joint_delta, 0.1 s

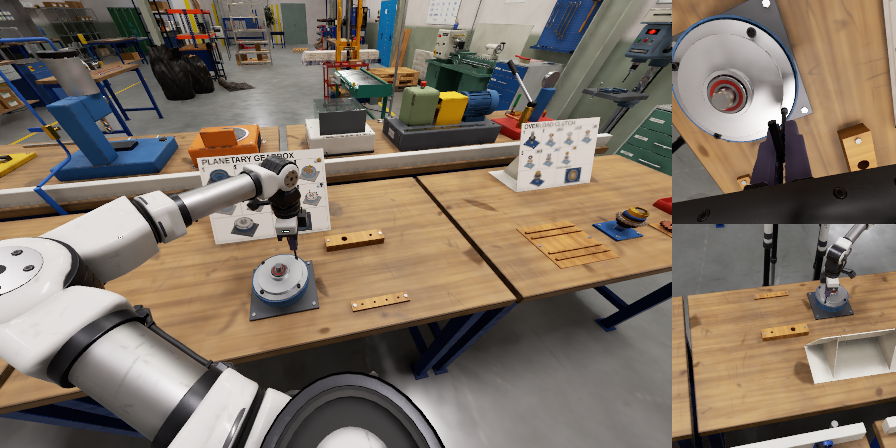R joints -83 109 92 112 73 81 -130, 651 197 138, 0 0 -100, 98 22 0, 5. Torso joints 690. Base. Camera 252 13 607, 72 12 -68, 16 -99 0

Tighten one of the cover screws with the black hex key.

R502500510503504490460495 B500500500
